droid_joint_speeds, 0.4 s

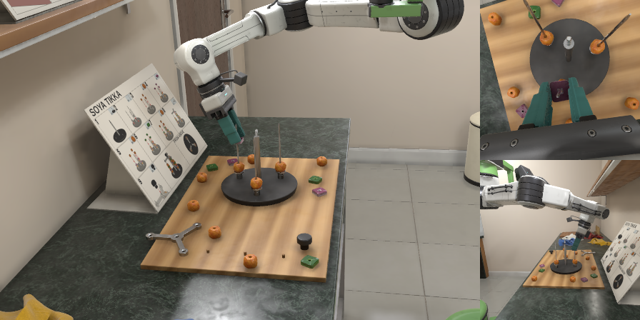R joints 38 87 -104 80 -73 93 -135, 780 44 967, -40 3 -92, 8 100 0, 27. Torso joints 457. Base. Camera 475 1347 1494, 20 -89 -41, -98 -20 -6

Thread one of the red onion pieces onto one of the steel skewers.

[-0.03, -0.18, -0.11, -0.11, -0.14, -0.15, -0.08, 0.58, 0.000, 0.000, 0.000, 0.000]
